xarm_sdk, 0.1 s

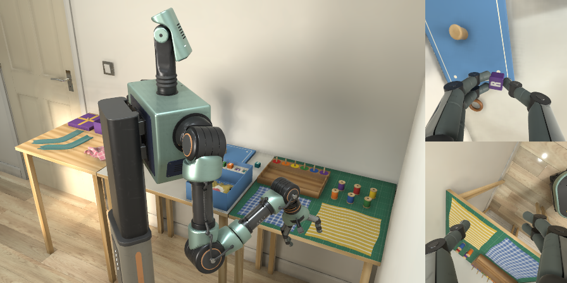R 433 -268 922, 42 0 -91, -85 34 -40, 92, tips 0 -55 146, 12 54 147, -12 54 147. L 423 610 888, 17 8 -98, -90 -40 -18, 20, tips 0 19 145, 12 -17 147, -12 -18 147. Base. Camera -313 -1114 1819, 38 81 -44, 91 -42 0
right.set_servo_cartesian([433.4, -268.1, 921.7, -156.3, 8.3, -108.0])
right.set_gripper_position(617)
right.move_thumb(0.0, -54.8, 145.5)
right.move_index(11.5, 53.8, 146.7)
right.move_middle(-11.5, 53.9, 146.8)
left.set_servo_cartesian([423.0, 609.8, 887.9, -169.4, 0.3, -65.7])
left.set_gripper_position(132)
left.move_thumb(0.0, 19.1, 145.5)
left.move_index(11.5, -17.1, 146.7)
left.move_middle(-11.5, -18.2, 146.5)
base.move(0.0, 0.0, 0.0)

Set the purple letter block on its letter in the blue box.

right.set_servo_cartesian([433.4, -267.9, 921.6, -156.3, 8.4, -108.0])
right.set_gripper_position(620)
right.move_thumb(0.0, -55.1, 145.5)
right.move_index(11.5, 54.2, 146.7)
right.move_middle(-11.5, 54.3, 146.8)
left.set_servo_cartesian([438.9, 576.1, 899.4, -169.5, 0.3, -63.2])
left.set_gripper_position(32)
left.move_thumb(0.0, 8.2, 141.7)
left.move_index(11.5, -8.8, 144.3)
left.move_middle(-11.5, -10.4, 144.3)
base.move(0.0, -0.1, 0.0)
